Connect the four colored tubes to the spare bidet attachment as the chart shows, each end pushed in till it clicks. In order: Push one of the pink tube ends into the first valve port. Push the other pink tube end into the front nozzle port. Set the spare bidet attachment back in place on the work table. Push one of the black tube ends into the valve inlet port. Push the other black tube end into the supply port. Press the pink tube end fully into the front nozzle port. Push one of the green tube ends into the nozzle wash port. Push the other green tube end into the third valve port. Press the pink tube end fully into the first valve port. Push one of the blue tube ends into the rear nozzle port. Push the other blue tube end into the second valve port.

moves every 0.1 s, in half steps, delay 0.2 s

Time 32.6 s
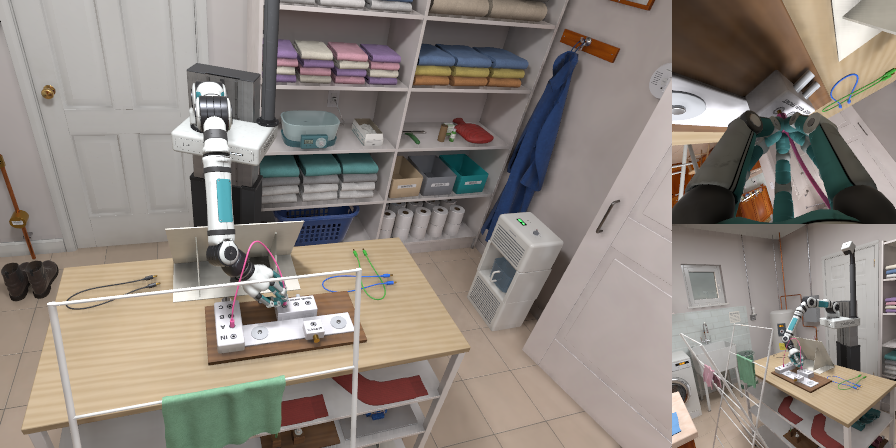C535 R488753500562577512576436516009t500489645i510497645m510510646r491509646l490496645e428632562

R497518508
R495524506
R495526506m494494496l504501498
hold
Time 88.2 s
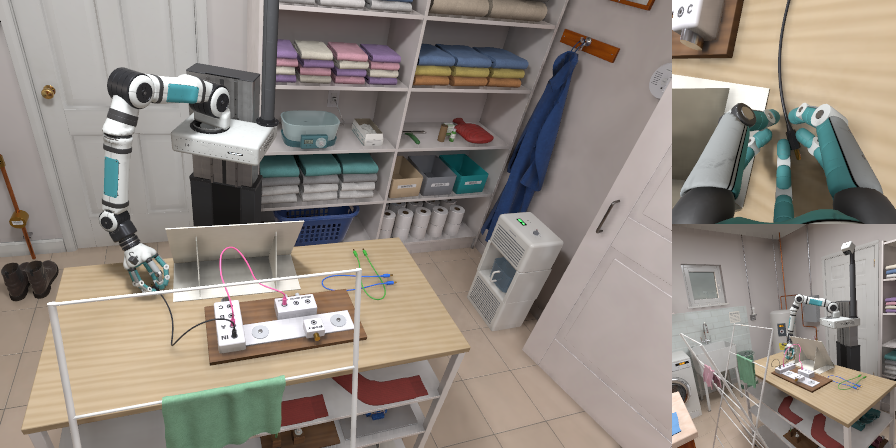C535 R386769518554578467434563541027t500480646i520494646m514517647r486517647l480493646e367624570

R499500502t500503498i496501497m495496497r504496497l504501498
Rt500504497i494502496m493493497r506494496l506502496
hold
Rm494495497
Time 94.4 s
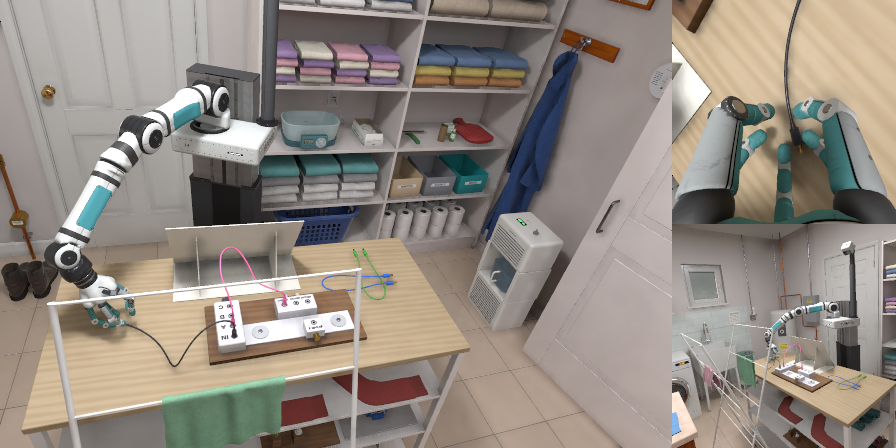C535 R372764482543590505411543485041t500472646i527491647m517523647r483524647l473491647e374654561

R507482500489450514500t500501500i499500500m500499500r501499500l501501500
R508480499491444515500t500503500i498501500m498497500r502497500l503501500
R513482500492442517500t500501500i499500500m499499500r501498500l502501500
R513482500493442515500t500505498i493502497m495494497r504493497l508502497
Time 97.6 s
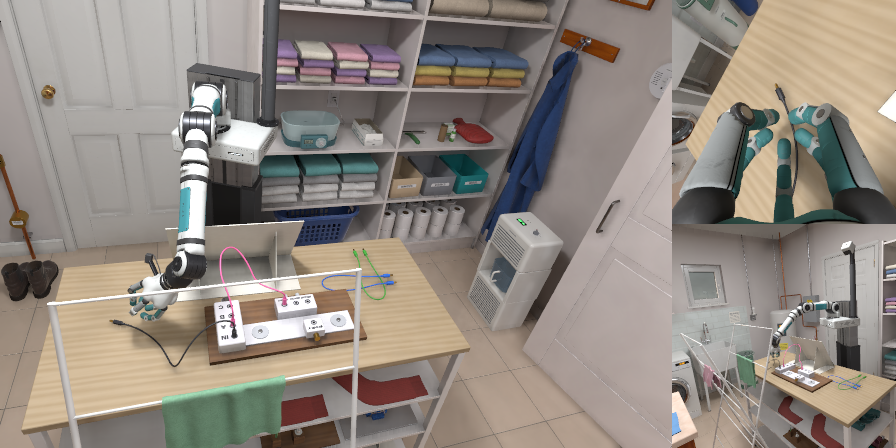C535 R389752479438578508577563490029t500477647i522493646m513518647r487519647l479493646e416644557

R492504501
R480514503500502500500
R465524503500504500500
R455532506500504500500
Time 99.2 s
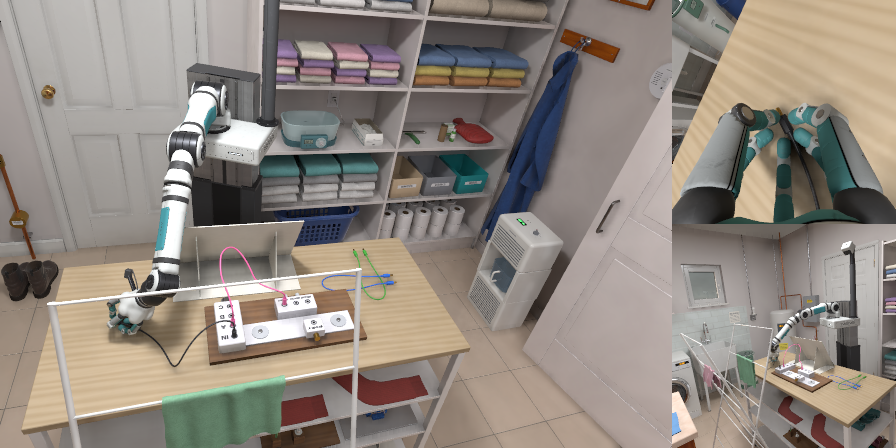C535 R371770480438578512576563484019t500482647i518494647m511514646r489514646l482494647e407661556

R502502501t500505500i495502500m500501500r500502500l505501500
Rt500503499i497501499m497498499r503497498l504501499
Rt500505497i492503496m493494496r506493496l508503496
Rt500505497r507493496l508503495
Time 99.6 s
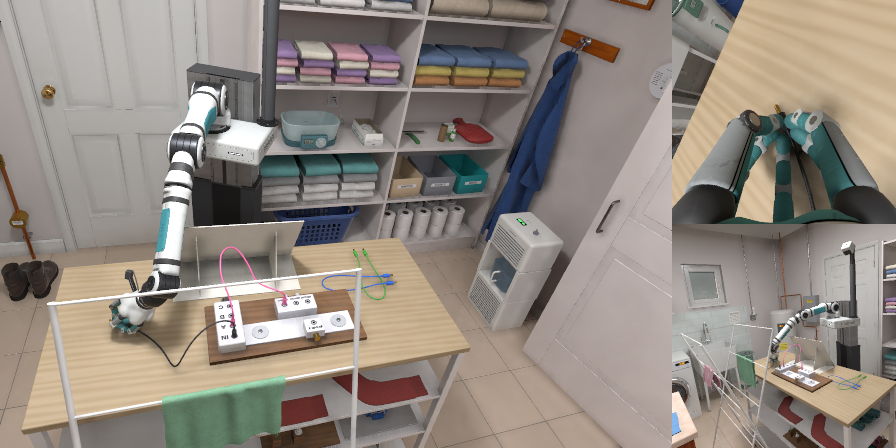C535 R372770480438578512576563484012t500487646i513496646m510511646r491511646l488496646e407662556

Rt500504498l506502496
R499494504i495502497
R499490504
R500484503
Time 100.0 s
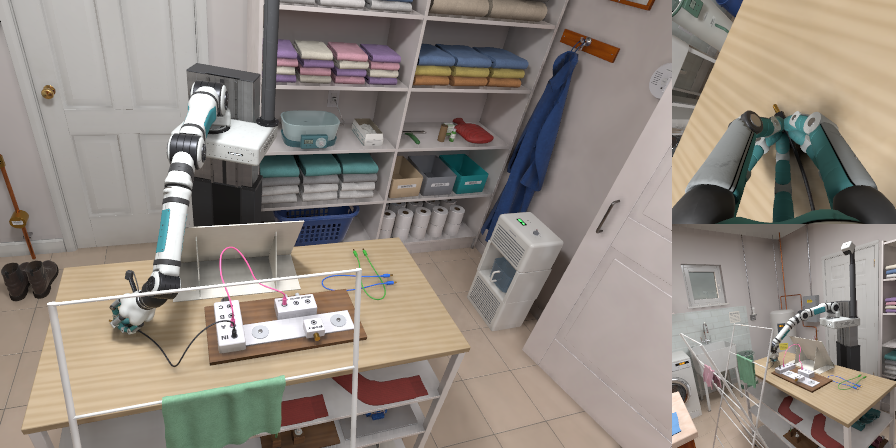C535 R372770480438578512576563484009t500489645i511496645m509509646r491509646l490497645e407662556

R499474502
R496466502
R495462504
R495456504
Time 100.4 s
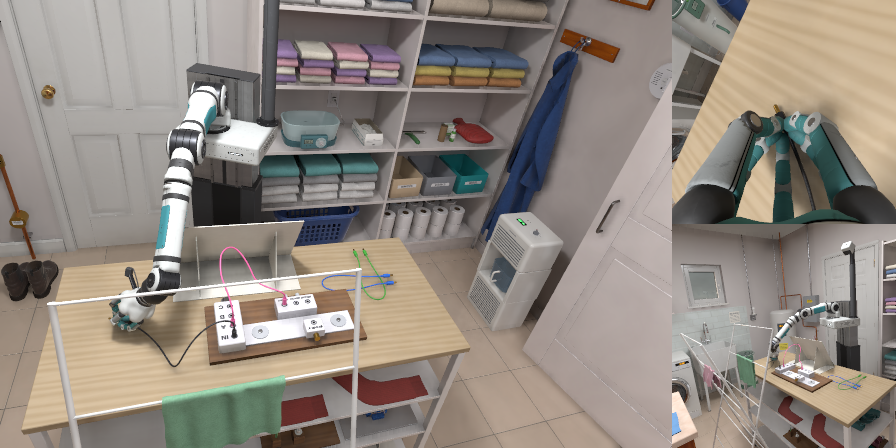C535 R371765480438578512576563484009t500489645i511496645m509509646r491509646l490497645e407657556

R495454504
R495458504
R498470503
R498484503
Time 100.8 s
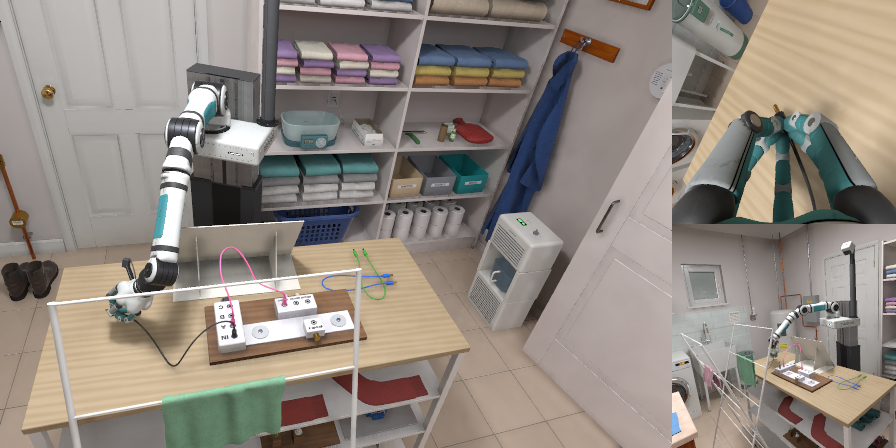C535 R371756481438578512576563484009t500489645i511496645m509509646r491509646l490497645e407648556

hold
hold
hold
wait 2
R498498503
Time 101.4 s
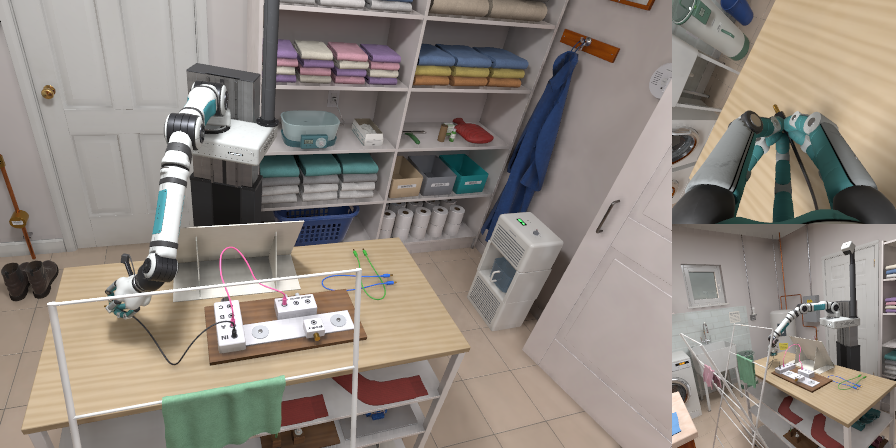C535 R371755481438578512576563484009t500489645i511496645m509509646r491509646l490497645e407647556

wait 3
R510482497494506498500
R523466493485514496500
R537452488478520493500
R545446487473524492500
R551440483470528490500
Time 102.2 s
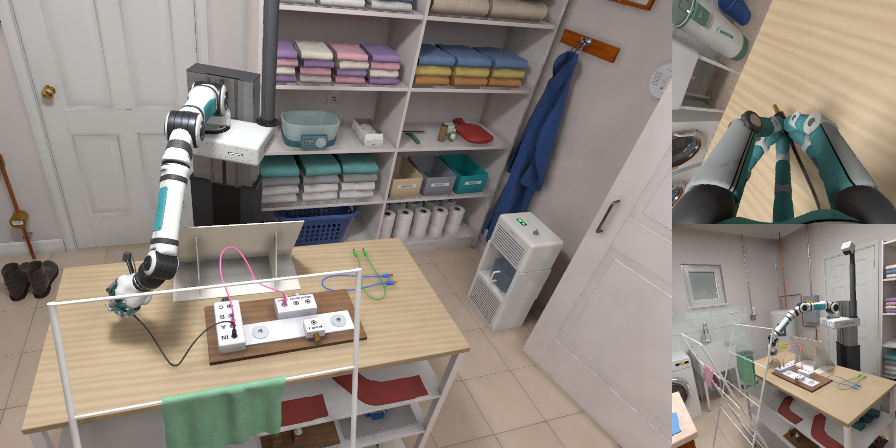C535 R374751479440580511576560474009t500489645i510496645m509509646r491509646l490497645e408641557

R552442485467530487500
R554446486464530488500
R553450487464530488500
R551454486464532488500
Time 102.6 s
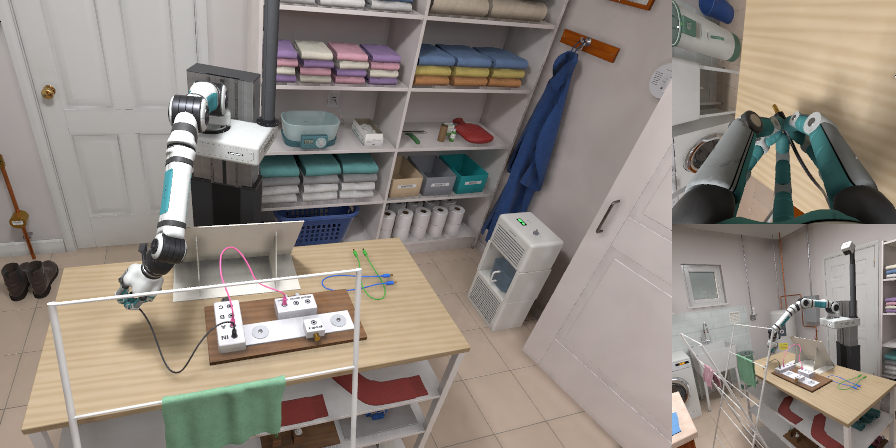C535 R385739475448586503572545447009t500489645i510496645m509509646r491509646l490497645e412628560

R550458488464530488500
R550460488464530488500
R549458489463530486500
R550460488464528485500
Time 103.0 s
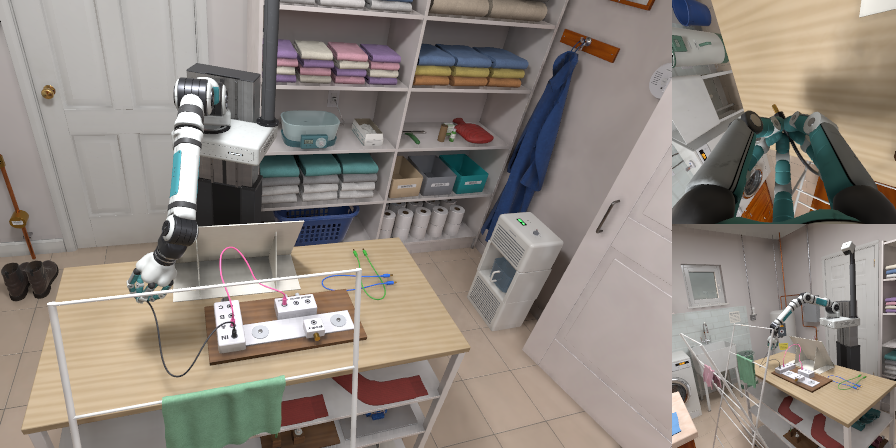C535 R398729471456589489557518420009t500489645i510496645m509509646r491509646l490497645e415618564

R549460489465528486500
R551462489464530488500
R553462490464530488500
R553466493464530488500
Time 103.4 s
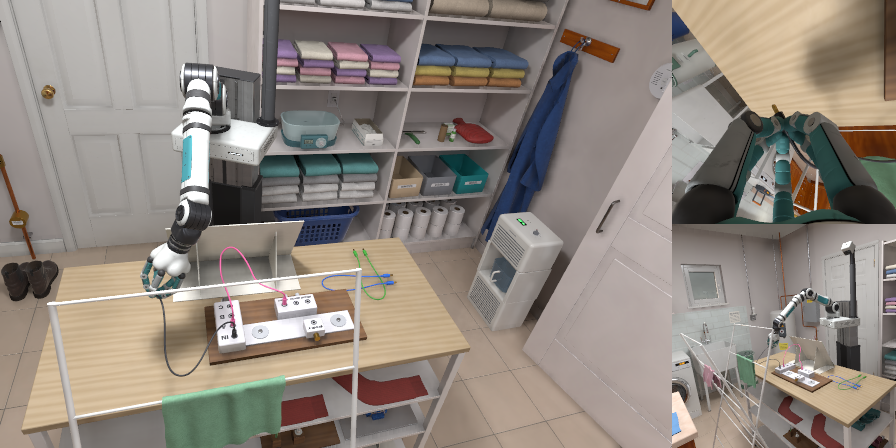C535 R408722468460588476542494409009t500489645i510496645m509509646r491509646l490497645e419610568

R555468494465532486500
R561474496465532486500
R563478500465532486500
R566484503467532487500
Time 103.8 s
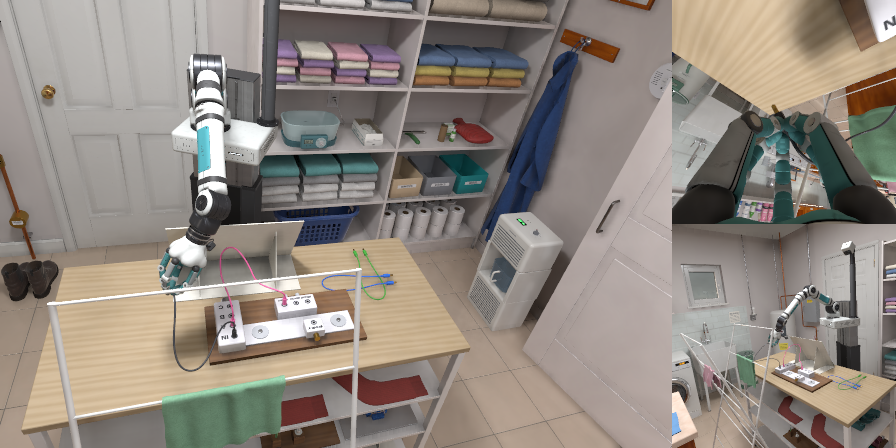C535 R422715466461583461515464408009t500489645i510496645m509509646r491509646l490497645e424606572

R568484504467534487500
R569488505467534487500
R572492508467534487500
R574500512469536488500
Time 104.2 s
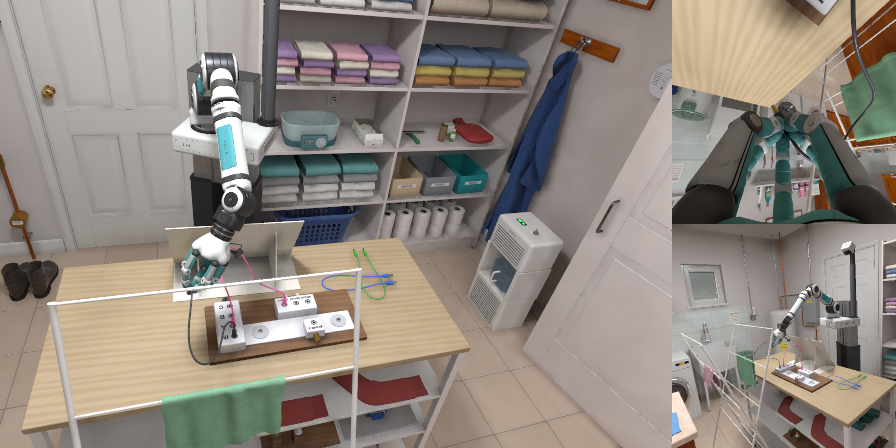C535 R435712465458577452493445417009t500489645i510496645m509509646r491509646l490497645e432606575

R576504516470536490500
R574510519473534489500
R569512522475532491500
R555512520480526493500
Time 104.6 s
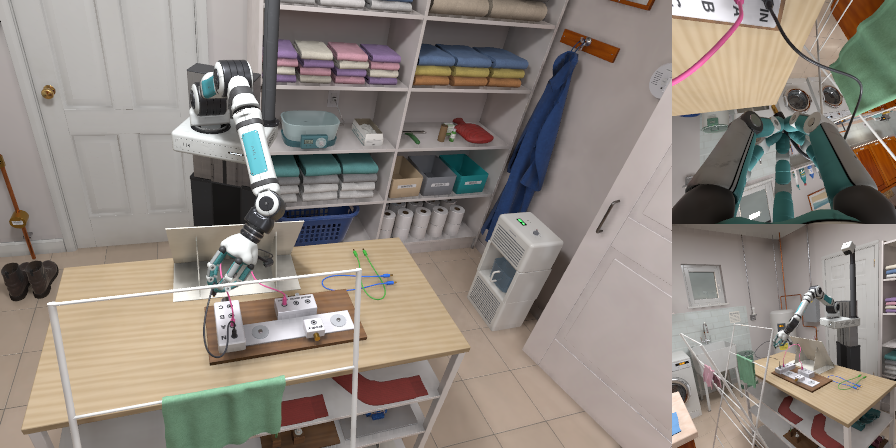C535 R453713468450569448465429439009t500489645i510496645m509509646r491509646l490497645e443613576

R543508516484520495500
R523504510
hold
hold
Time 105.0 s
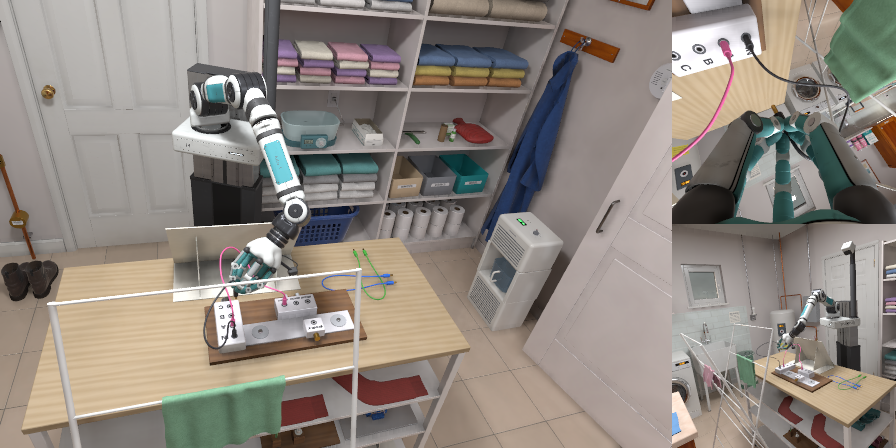C535 R463715471445565448455424453009t500489645i510496645m509509646r491509646l490497645e450619576

hold
R499496502500502500500
hold
hold
